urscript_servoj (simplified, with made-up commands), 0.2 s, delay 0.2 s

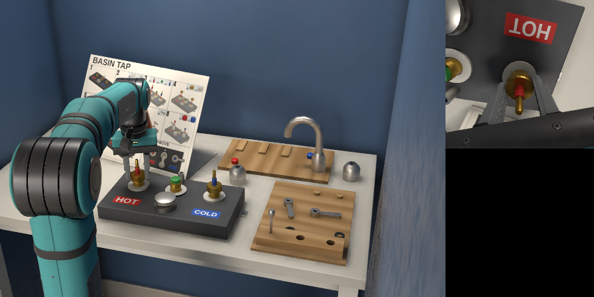R joints -15 -3 108 0 75 -11, 596 144 76, 0 0 -100, -44 90 0, 37. Camera -547 -460 837, 84 27 -47, 31 -95 0
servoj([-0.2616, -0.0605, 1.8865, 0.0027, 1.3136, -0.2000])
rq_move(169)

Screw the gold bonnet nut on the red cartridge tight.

servoj([-0.2627, -0.0614, 1.8879, -0.0050, 1.3165, 0.8453])
rq_move(255)
